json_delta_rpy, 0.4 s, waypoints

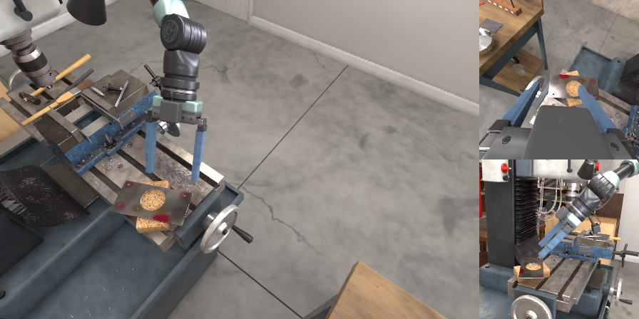R 312 334 351, 22 61 -76, 94 -34 1, 80. Camera 219 648 812, -7 -57 -82, -99 12 0

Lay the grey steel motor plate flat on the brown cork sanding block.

{"arm": {"position": {"x": -1.3, "y": -2.4, "z": 4.3}, "rotation": {"roll": 0.0, "pitch": 0.1, "yaw": 0.0}}}
